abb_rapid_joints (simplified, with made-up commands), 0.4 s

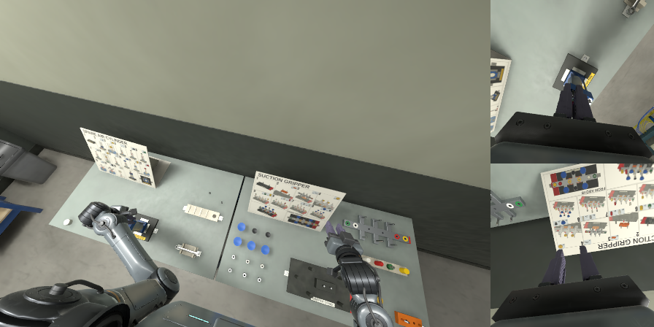R joints -38 12 11 136 -20 -51 26, 363 -300 314, 71 0 -71, 0 100 -1, 30. L joints -4 -6 64 102 13 -94 30, 173 568 170, 0 0 -100, -96 -28 0, 9. Torso joints 700. Base. Head 15 64. Camera 220 16 992, 42 11 -90, 26 -97 0
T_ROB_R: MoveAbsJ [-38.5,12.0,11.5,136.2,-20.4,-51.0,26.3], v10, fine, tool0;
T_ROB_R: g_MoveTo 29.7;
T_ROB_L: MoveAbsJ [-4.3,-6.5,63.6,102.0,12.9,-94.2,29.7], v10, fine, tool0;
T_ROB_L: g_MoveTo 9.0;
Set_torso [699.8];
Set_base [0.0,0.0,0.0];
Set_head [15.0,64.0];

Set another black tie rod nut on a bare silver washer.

T_ROB_L: MoveAbsJ [-1.4,-7.9,72.4,102.3,-10.6,-94.3,-9.4], v100, fine, tool0;
T_ROB_L: g_MoveTo 6.3;
Set_base [-0.2,0.2,0.0];
Set_head [15.1,64.0];
